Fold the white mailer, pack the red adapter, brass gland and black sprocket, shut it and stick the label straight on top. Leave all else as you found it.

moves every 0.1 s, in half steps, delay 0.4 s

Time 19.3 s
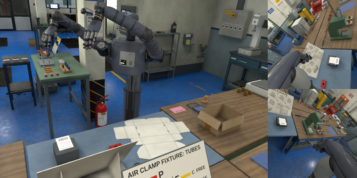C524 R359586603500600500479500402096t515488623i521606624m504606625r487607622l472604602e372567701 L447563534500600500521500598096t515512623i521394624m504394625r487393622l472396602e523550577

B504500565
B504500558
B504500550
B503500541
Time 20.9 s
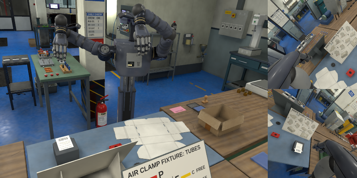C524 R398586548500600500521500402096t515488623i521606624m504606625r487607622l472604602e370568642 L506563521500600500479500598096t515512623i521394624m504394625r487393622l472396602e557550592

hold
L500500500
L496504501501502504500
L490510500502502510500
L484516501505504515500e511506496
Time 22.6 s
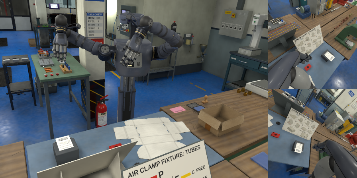C524 R398586548500600500521500402096t515488623i521606624m504606625r487607622l472604602e370568642 L483573529434569530498459591096t515512623i521394624m504394625r487393622l472396602e572561586

L501460512575482572500e551556497
L516460499581480571500e551558501
L534464485588478569500e552560505
L549472469596478567500e551560510
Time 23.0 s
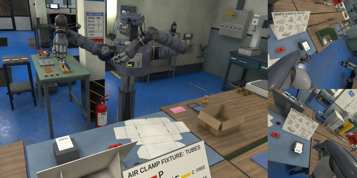C524 R398586548500600500521500402096t515488623i521606624m504606625r487607622l472604602e370568642 L475566535409511539520429567096t515512623i521394624m504394625r487393622l472396602e581571584

L560488457602480566500e550562514
L570510446606480563500e549560518
L577534439609480559500e550562524
L581560438612482556500e546562525
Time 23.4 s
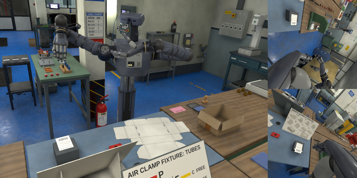C524 R398586548500600500521500402096t515488623i521606624m504606625r487607622l472604602e370568642 L482556531416446508554419521096t515512623i521394624m504394625r487393622l472396602e593584586

L580586444614484555500e545560529
L576612455615484551500
L571634469616484547500
L567646486614482543500
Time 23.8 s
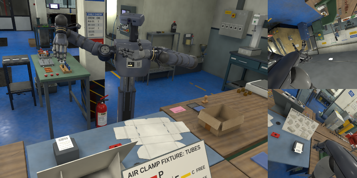C524 R398586548500600500521500402096t515488623i521606624m504606625r487607622l472604602e370568642 L499562516449435444586454476096t515512623i521394624m504394625r487393622l472396602e603596590

L564660503613478539500e535552542
L561668520612476535500e532550542
L559666537608476528500e527540539
L557654547598474520500e522534536
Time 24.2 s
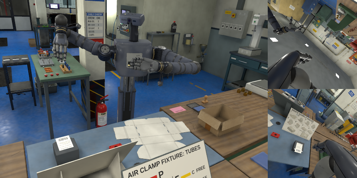C524 R398586548500600500521500402096t515488623i521606624m504606625r487607622l472604602e370568642 L516592507475492404596514474096t515512623i521394624m504394625r487393622l472396602e612608598

L554634552586474512500e517530531
L550616555575478507500e514528530
L548600553566480502500e512524526
L546584552559482500500e508518521
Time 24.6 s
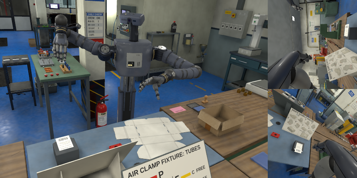C524 R398586548500600500521500402096t515488623i521606624m504606625r487607622l472604602e370568642 L530631515487562422590540516096t515512623i521394624m504394625r487393622l472396602e618618607

L545570548551484497500e506518519
L540558545542486495500e503518516
L533546542538488496500e503516514
L528536537532490495500e502510510
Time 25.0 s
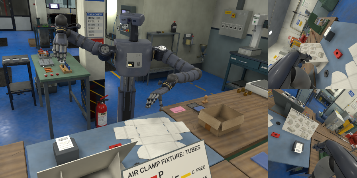C524 R398586548500600500521500402096t515488623i521606624m504606625r487607622l472604602e370568642 L540654528493592462584526548096t515512623i521394624m504394625r487393622l472396602e620623613

L523528530524492497500e502506508
L517522523520496498500e501506506
L514514517514498497500e501504504
L506508511508498498500
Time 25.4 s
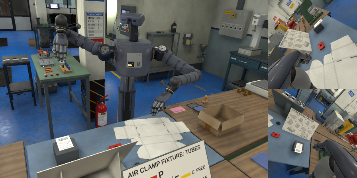C524 R398586548500600500521500402096t515488623i521606624m504606625r487607622l472604602e370568642 L548666538498599489579508561096t515512623i521394624m504394625r487393622l472396602e621626616

hold
hold
hold
Lm500501500
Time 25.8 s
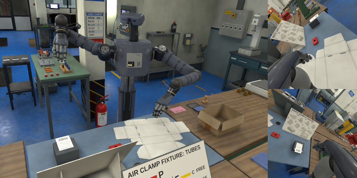C524 R398586548500600500521500402096t515488623i521606624m504606625r487607622l472604602e370568642 L551669543500600500577500563096t515512623i521394624m504394625r487393622l472396602e622627618

Li498500500m500512501r500507501l500501501
Li496500500m500543488r500533498l502518507
Li495500500m501558464r502562474l505549500
Lm502544454r502555453l507563474
Li498500500m502520465r503532452l505544454
Lm501505485l503517458
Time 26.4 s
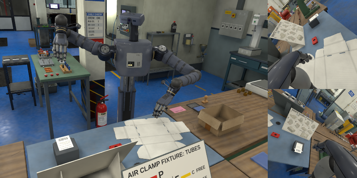C524 R398586548500600500521500402096t515488623i521606624m504606625r487607622l472604602e370568642 L551669543500600500577500563096t515512623i520394624m504401626r487397622l472397603e622627617

Lm501502493r500501491l500501480
Lm500501495r500500497l501500497
Rm500499500 Lr501500498l501500498
Ri498500500m500488501r500494501l500499500 Lr500500498
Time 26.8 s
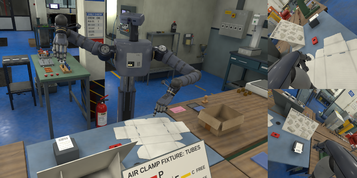C524 R398586548500600500521500402096t515488623i521606624m504606625r487607622l472604602e370568642 L551669543500600500577500563072t515512623i516396624m506455580r490460575l478462572e622627617

Ri496500500m500457488r500467498l502482507 Lr500500498l500500498
Ri495500500m502442464r502438474l505451500 Lr500500498l500499499
Rm502455454r502444453l507437475
Ri498500500m502480465r503468451l505456455
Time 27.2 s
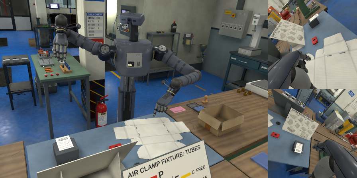C524 R398586548500600500521500402096t515488623i521606624m504606625r487607622l472604602e370568642 L551669543500600500577500563072t515512623i516394624m506457574r490461569l479462561e622627617

Rl503483458 Lr500499499
Rm500498493r500499491l500499479
Rm500499495r501500498l501500496
R509518496t500503501i500497501r500501496l501501497 L500502500t500498501i500502501
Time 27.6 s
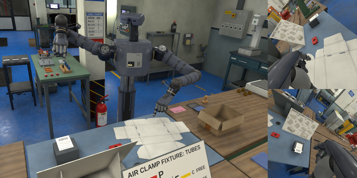C524 R398586548500600500521500402072t515488623i516604624m506546586r490542587l477545593e370568642 L551669543500600500577500563072t515512623i516394624m506457574r490461567l479461560e622627617

R529556484500498500500t500508502i500492502m500500497l501500497 L497510497500502500500t500491502i500509502m500500499r500500498l500500499
R548586474t500502501i500498501m501500500l500501498 L495516495500504500500t500499500i500501500m500499500r500500499l500501500
R553598472498498500500 L494516493500504500500t500499500i499500500m500500501l500501500
R554598474498496498500t500499500i500501500m500500501 L494516493500504500500t500499500i500499500m500500501r500500501l500500501
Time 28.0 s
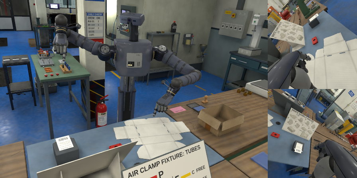C524 R398586548500600500521500402072t515488623i516605624m506543575r490539570l479538562e370568642 L551669543500600500577500563072t515512623i516395624m506457574r490460566l479461560e622627617

R555594478t500501500 L495516495500504500500i500502501
R557594482498498498500t500504501i500496501 L495516497500504500500t500498501i500503501
R560594483498496500500t500510502i500490502m500500498r500500498l500500499 L495516497500504500500t500493502i500509502m500500498r500500499l500500499
R562592483498496500500t500504500i500497500m500501500r501500500l500499500 L495518495500504500500t500497500i500504500m500500499r499500500
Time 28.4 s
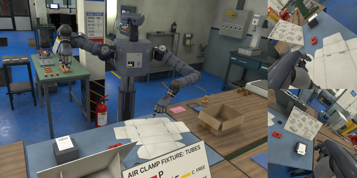C524 R408605543500600499523499403067t515491624i516603625m507543574r490540566l479539559e368571637 L550672541500600500579500561068t515509624i515397625m506456574r490460565l479462559e620629616

R563592487t500506501i500497501m500500499r500500499 L495518495500504500500r499500500
R563590491498498498500t499497499i499503499m500500501r500500501l500500501 L493516495500504500500t500500499i500500499m500500501r500500501l501500500
R564584495498496498500t500499500i500499500 L493514495500504500500i499500500
R565578498498496500500t500506501i500492501m500500498r500501499l501501498 L495514495500504500500t500493501i500507501m500500499r500500499l501500499
